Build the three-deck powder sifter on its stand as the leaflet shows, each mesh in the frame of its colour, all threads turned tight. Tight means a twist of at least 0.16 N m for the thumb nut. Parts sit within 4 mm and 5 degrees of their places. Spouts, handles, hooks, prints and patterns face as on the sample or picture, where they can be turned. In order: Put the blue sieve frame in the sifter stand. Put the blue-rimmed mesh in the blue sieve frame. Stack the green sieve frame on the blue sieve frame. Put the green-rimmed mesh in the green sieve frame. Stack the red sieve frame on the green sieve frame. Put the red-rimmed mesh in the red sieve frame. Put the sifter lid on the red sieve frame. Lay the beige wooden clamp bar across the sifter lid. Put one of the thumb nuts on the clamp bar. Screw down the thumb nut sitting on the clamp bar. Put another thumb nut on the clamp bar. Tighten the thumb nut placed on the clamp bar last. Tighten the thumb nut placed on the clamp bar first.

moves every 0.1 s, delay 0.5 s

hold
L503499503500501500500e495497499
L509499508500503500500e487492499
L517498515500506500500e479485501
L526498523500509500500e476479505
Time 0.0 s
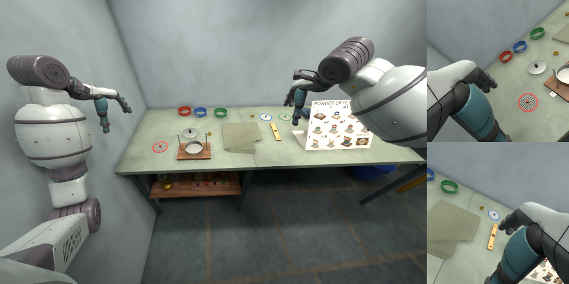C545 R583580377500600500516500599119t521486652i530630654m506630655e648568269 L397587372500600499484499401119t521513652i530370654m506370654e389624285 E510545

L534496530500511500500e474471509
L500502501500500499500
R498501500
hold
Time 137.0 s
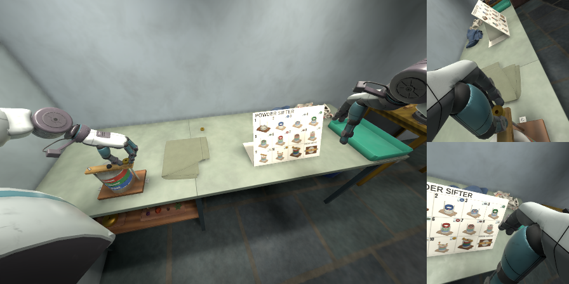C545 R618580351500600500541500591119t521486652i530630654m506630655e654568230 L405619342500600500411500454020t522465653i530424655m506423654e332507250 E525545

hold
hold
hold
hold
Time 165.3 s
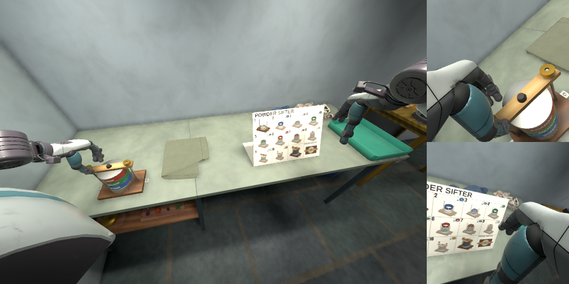C545 R618580351500600501541500591119t521486652i530630654m506630655e653568230 L369621337499600501496501400040t526472653i530411655m505410654e335496230 E525545

hold
hold
L500501500
hold
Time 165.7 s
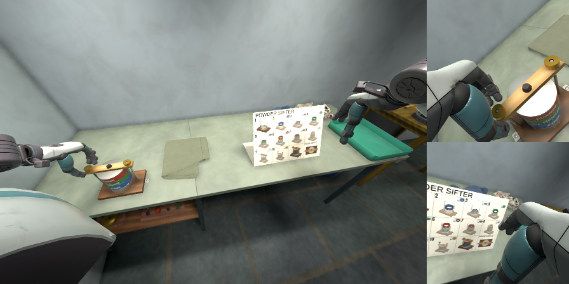C545 R618580351500600500541500591119t521486652i530630654m506630655e654568230 L366622334500600500496500400042t522474653i530411655m505410654e337493226 E525545

hold
hold
L500498500500501500500t499499500i500502500m500501500
Lt499495500i500505500m500505500
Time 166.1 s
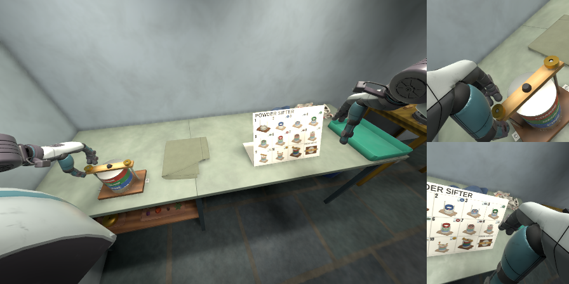C545 R618580351500600500541500591119t521486652i530630654m506630655e654568230 L366622334500600500496500400042t522474653i530411655m505410654e337493227 E525545

L500498501500502500500i500505500
L500500500500502500500t500496500i500505500m500505500
L500500500500503500500t500496500i500506500m500505500
L500500500500504500500i500505500m500505500
L500500500500507500500t500496500i500506500m500505500
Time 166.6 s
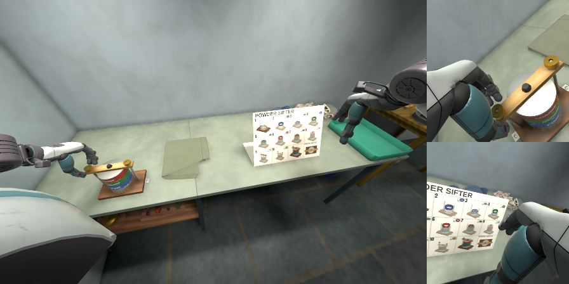C545 R618580351500600500541500591119t521486652i530630654m506630655e654568230 L366622334500600500496500400042t522474653i530411655m505410654e337492227 E525545

L500500500500510500500t500496500i500501500m500505500
L500501499500514500500t500496500m500505500
L499501499500518500500t500496500i500499499m500505500
L499501499500519500500t500500499i500503499m500501500
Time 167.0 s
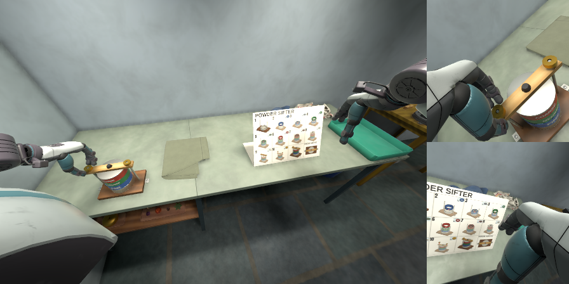C545 R618580351500600500541500591119t521486652i530630654m506630655e654568230 L366621334499600500493500400031t521468653i530418655m505417654e338490228 E525545

L500500500500520499500t501488497i499512497m501505498e518476541
L500500500500526499500t502475492i499521494m501509496e515484539
L500501498499534500500t503466487i499524491m501511494e514489542
L499501498499539500500t502473491i500518494m501508496
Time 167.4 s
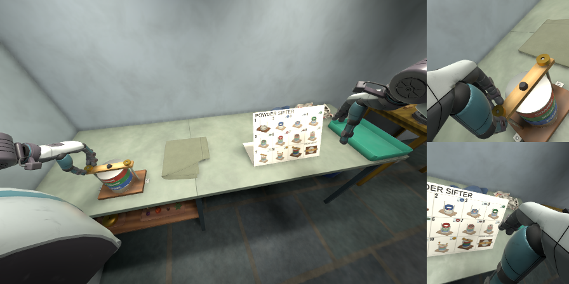C545 R618580351500600500541500591119t521486652i530630654m506630655e654568230 L366621334499600501479500402023t521464653i530420655m505422655e341483235 E525545

L499501499499541500500t503472490i499520493m501510496
L499500499500541500500t504469488i499522492m501511495
L499500499500541500500t504468487i499523491m501512495
L499501499500540500500i499523491
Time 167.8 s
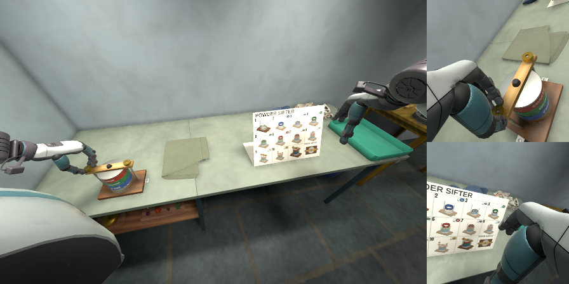C545 R618580351500600500541500591119t521486652i530630654m506630655e654568230 L366621334500600501451501413018t522462653i530422654m505424654e347473251 E525545

L499501499499540500500t504472490i499520493m501511496
L500501499499536500500t503475491i498517494m501510496
L500501499499530500500t504472489i498520492m502511495
L500501499500526500500t504468487i498522491m502512494
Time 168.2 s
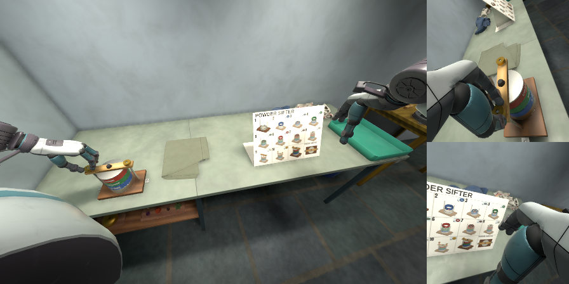C545 R618580351500600500541500591119t521486652i530630654m506630655e654568230 L366621334499600501412500453017t521461652i530423654m505423654e351472266 E525545

L500501499500525500500
L500501499500525500500
L500501499500525500500
L500501498500525500500
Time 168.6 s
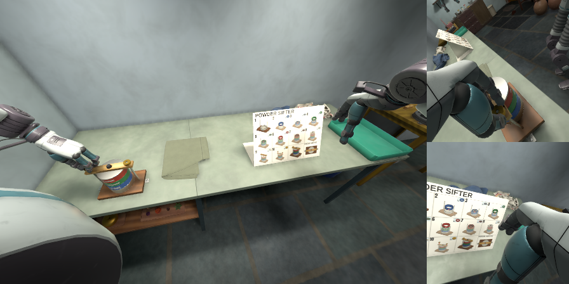C545 R618580351500600500541500591119t521486652i530630654m506630655e654568230 L365621334500600501400500505016t521460652i531424654m505423654e353476277 E525545

L499501498500524500500
L499501498500520500500
L499501498500514500500
L499501498500510500500
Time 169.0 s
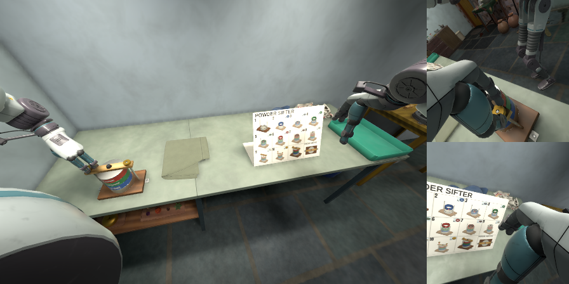C545 R618580351500600500541500591119t521486652i530630654m506630655e654568230 L365621334500600501408500540016t522460652i530423654m505424654e354479283 E525545

L499501498500508500500
L499500499500500500500t500468487
hold
hold
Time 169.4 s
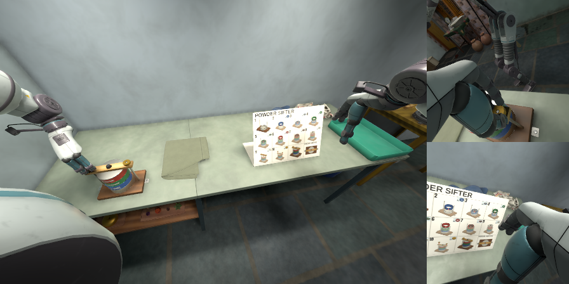C545 R618580351500600500541500591119t521486652i530630654m506630655e653568230 L365621334500600501426500567016t524461653i530423654m505424654e354480287 E525545

hold
Lt501474490i499518493m501510497
hold
L500505502500504499500t502474489i499516493m501510496
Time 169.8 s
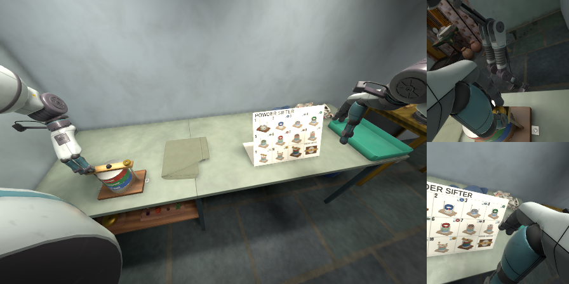C545 R618580351500600500541500591119t521486652i530630654m506630655e653568230 L365621335500600500432500573016t525461653i530423654m505424654e355481288 E525545

L500505502500510499500
L500505502500514500500
L501505502501516500500
L500505502501516500500
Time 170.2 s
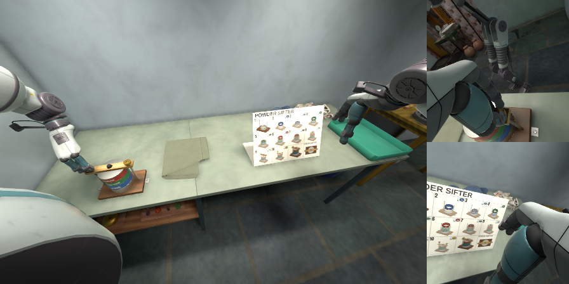C545 R618580351500600501541500591119t521486652i530630654m506630655e653568231 L365620335500600500431500572007t524455651i530429652m506425653e355480288 E525545

L500505502501516500500
L500506502500517500500
L500506502500517499500
L500506502500517499500
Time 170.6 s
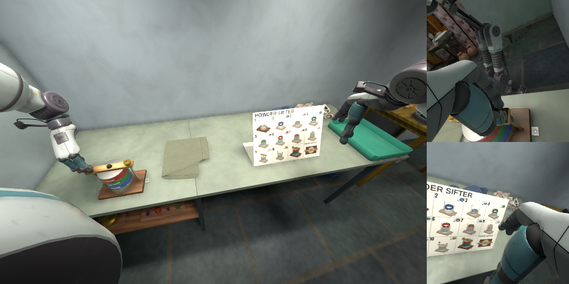C545 R618580351500600501541500591119t521486652i530630654m506630655e654568230 L365620335500600500440500580007t525454651i529429653m506425654e356480290 E525545

L499506501501517499500
L499506501501514500500
L499506501501510500500
L499506501500507500500
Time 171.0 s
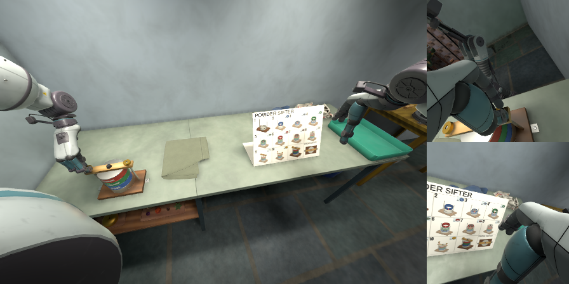C545 R618580351500600501541500591119t521486652i530630654m506630655e653568230 L365619335500600500459500591006t529454651i528428653m506426653e357480292 E525545

L499506501500506499500
L499506501501506499500
L499506501501506499500
L498506501501506500500
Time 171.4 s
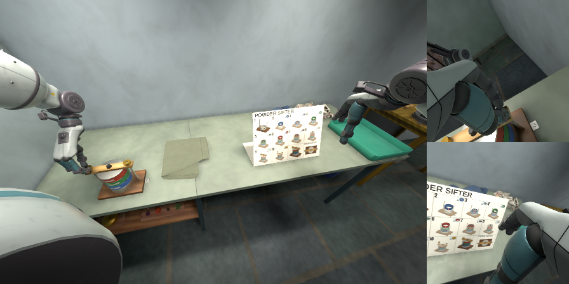C545 R618580351500600500541500591119t521486652i530630654m506630655e653568230 L365619335500600500480500598006t531454651i528428653m506426653e358480293 E525545

L498506501500506500500
L499506501500506500500
L499506501501506499500
L499506501501506499500
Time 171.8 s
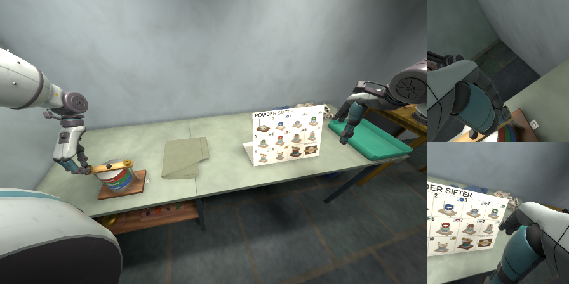C545 R618580351500600501541500591119t521486652i530630654m506630655e653568230 L365619335500600500488501599005t532453651i528428653m506427653e359480294 E525545

L498506501501506500500
L498506501500505500500
hold
hold
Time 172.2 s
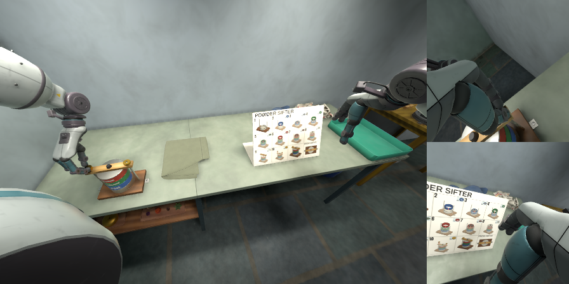C545 R618580351500600501541500591119t521486652i530630654m506630655e653568230 L365619335500600499496501600005t533453651i528428653m506427653e359480295 E525545

hold
hold
L499501501500500500500
hold
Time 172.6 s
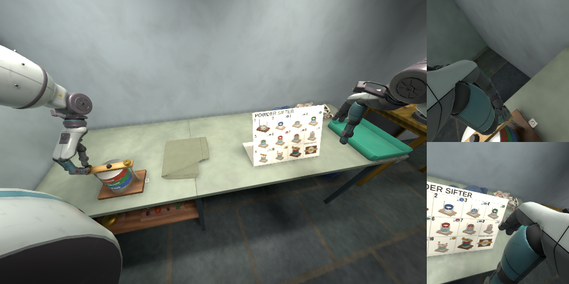C545 R618580351500600501541500591119t521486652i530630654m506630655e653568231 L365619335500600500503500600005t533453651i528428653m506427653e360479295 E525545

hold
hold
L499500500500500500500
hold
hold
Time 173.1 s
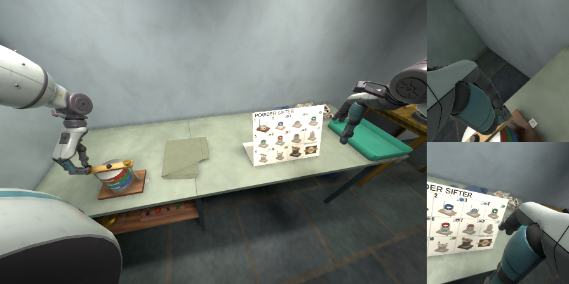C545 R618580351500600501541500591119t521486652i530630654m506630655e653568230 L365619335500600499503501600005t533453651i528428653m506427653e360479295 E525545

hold
L499503500501497500500t497476489
L499505501501494499500t495482492i501513495m501505497
L499506501501492499500t492498498i501500499m500496499
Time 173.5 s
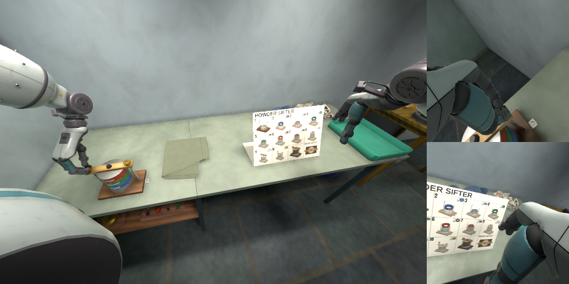C545 R618580351500600501541500591119t521486652i530630654m506630655e654568230 L365619335500600499503501600005t533453651i528428653m506427653e360479295 E525545

L499506501501492499500t489514502i501488501m500489501
L499505501501493500500t489517503i501485502m500487502
L501504501501493499500t490520503i502483503m500489502
L503502500500489500500t493515502i501493502m500495501
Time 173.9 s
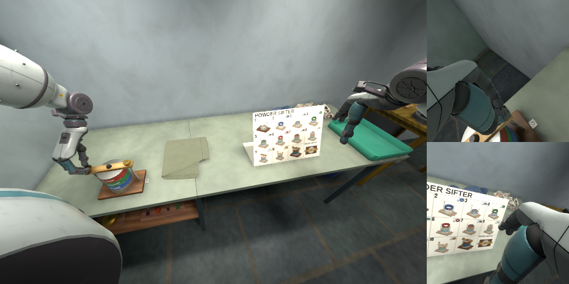C545 R618580351500600501541500591119t521486652i530630654m506630655e653568230 L365619335500600499502501600005t533453651i528428653m506427653e360479295 E525545

L502500500500483500500t499504500i500499500m500499500
L501499499500471500500t501498500
L500500499501460499500t502496500
L500501499500454499500
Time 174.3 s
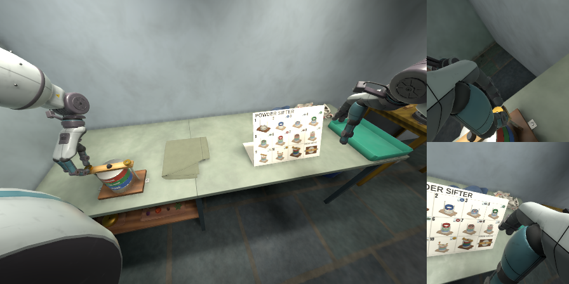C545 R618580351500600500541500591119t521486652i530630654m506630655e654568230 L364620335500600500492500600023t525462652i529419653m506418654e359480294 E525545

L500501499500453499500t501499500
L501500499500453499500
L501499499500453500500
L501499499500453500500
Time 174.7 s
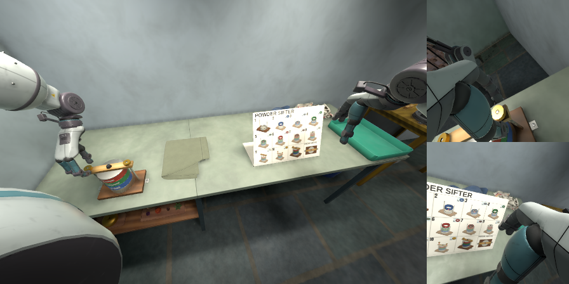C545 R618580351500600500541500591119t521486652i530630654m506630655e653568230 L365621335500600500468500595040t520474653i530413655m506413655e357481293 E525545

L501499499501453500500
L501500500501453499500
L501500500501456499500
L500500499501471499500
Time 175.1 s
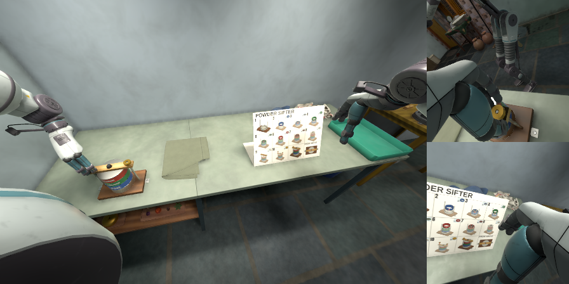C545 R618580351500600501541500591119t521486652i530630654m506630655e654568230 L365621334500600500418500557037t521471653i529413654m506413655e354480286 E525545

hold
L500500500500498500500
hold
hold
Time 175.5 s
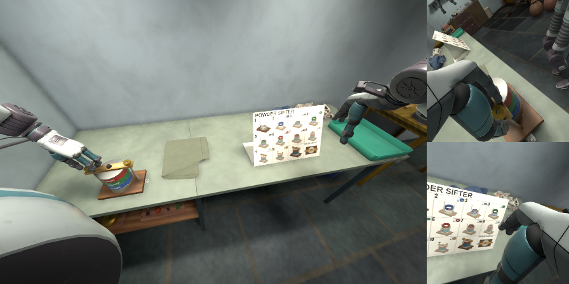C545 R618580351500600501541500591119t521486652i530630654m506630655e654568230 L366621334499600500400499495037t521471653i529413654m506413655e353476276 E525545

hold
hold
L500500500t500496500i500503500m500504500
L501501501t500494500i500504500m500505500
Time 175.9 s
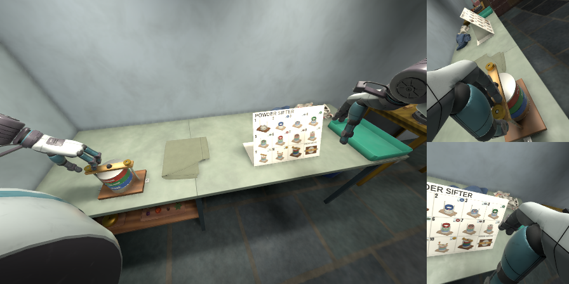C545 R618580351500600501541500591119t521486652i530630654m506630655e654568230 L366621334500600500405500470037t521471653i529413654m506413655e352474271 E525545

L501501502i500504500m500505500
L501501501500501500500t500495500i500504500m500505500
L500500500500504500500t500501500i500504500m500505500
L500500500500507500500t500501500i500504500m500505500
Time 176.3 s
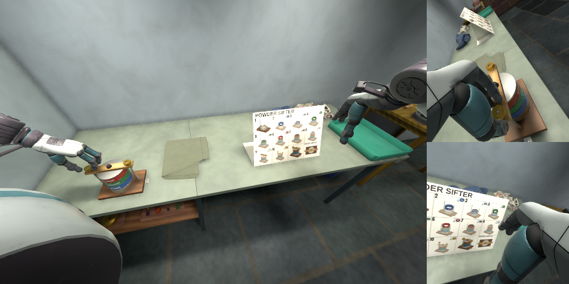C545 R618580351500600500541500591119t521486652i530630654m506630655e654568230 L366621334500600500405500470037t521471653i529413654m506413655e352474271 E525545

L500500500500511500500i500504500m500505500
L500501501500514500500i500505500m500505500
L500501501500517500500i501500500m500505500
L499501500500517500500t501492498i500504499m500502499
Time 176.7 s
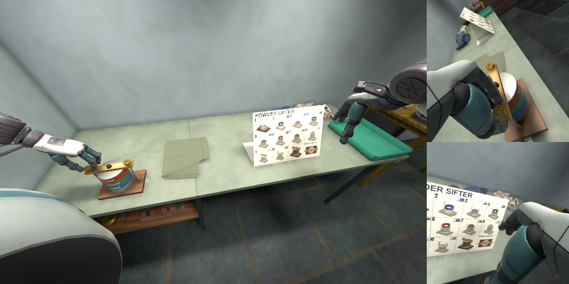C545 R618580351500600500541500591119t521486652i530630654m506630655e654568230 L366621335500600500405500470027t521466654i529418654m506419655e352474271 E525545

L499500500500517500500t502478494i500513496m500505497
L499500500500517500500t503466488i499522492m501509495
L500500500500518500500t503464486i499524490m501511494
L500500500500518500500i499525490m501512495
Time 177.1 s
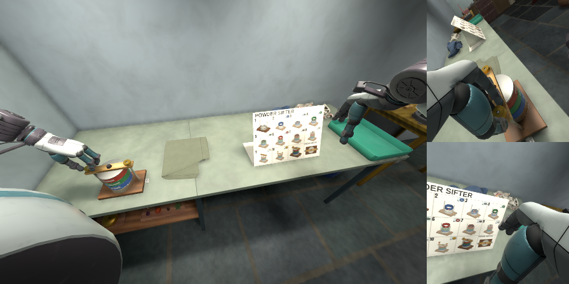C545 R618580351500600500541500591119t521486652i530630654m506630655e654568230 L366621335500600500401500484023t521467654i529421655m506425655e352475274 E525545

L500500500500517501500t501466487
L500499500500517501500
L500499499500518500500t498466487m501509496
L500500499500518500500
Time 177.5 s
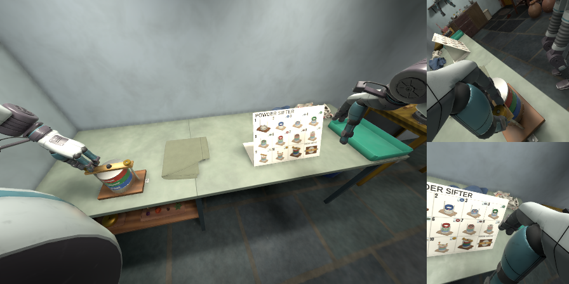C545 R618580351500600500541500591119t521486652i530630654m506630655e654568230 L366621335500600501400500508018t522463653i530422655m505427654e352477278 E525545

L500500499500515500500t495467487
L500500499500511500500
L500500499500508500500t491467487i500526490
L500500499500498500500
